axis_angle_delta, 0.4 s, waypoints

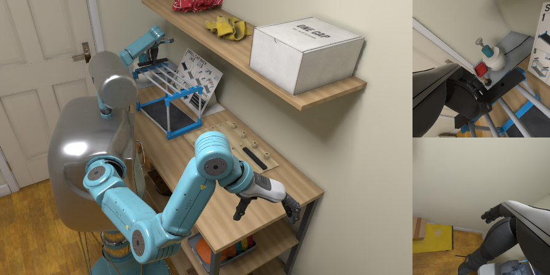R 439 -514 554, 9 -1 -100, 98 -17 9, 96, tips 15 -12 123, 21 106 124, 4 106 125. L 216 813 311, 0 0 -100, 39 -92 0, 19, tips 14 -30 124, 21 -63 126, 4 -65 125. Base. Camera 223 -934 1122, 14 77 -62, 99 -15 4

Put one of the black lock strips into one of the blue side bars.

right position: 0.0 0.0 0.0; rotation: -0.14 -0.42 0.90 0.4
left position: -1.7 1.8 -1.1; rotation: 0.12 0.01 0.99 5.8; gripper: 0.4; thumb: 0.2 -2.0 -0.6; index: -0.1 1.4 -0.5; middle: 0.0 0.6 -0.2
base: -0.1 0.0 0.0
